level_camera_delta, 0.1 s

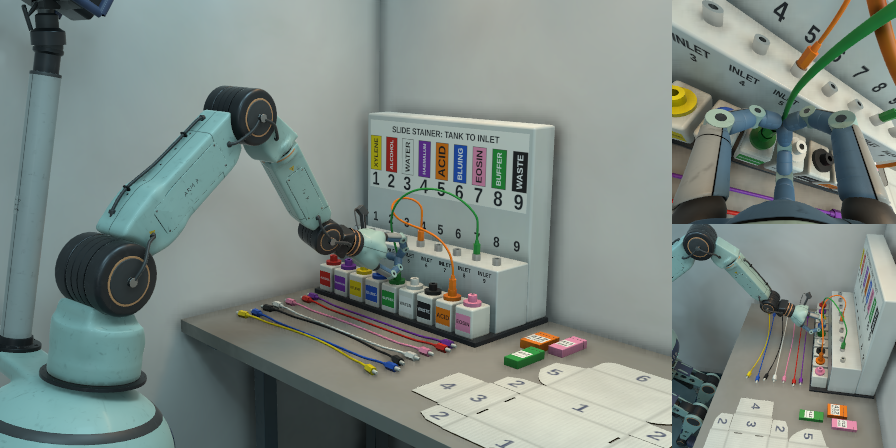R 144 477 1850, 71 38 60, 65 -1 -76, 0, tips 0 -11 132, 7 4 131, -4 3 131. Base. Camera 610, 0 21 98, 100 0 0

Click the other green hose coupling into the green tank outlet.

R499525499497500502515t500519484i476486476m521487476 B500500500
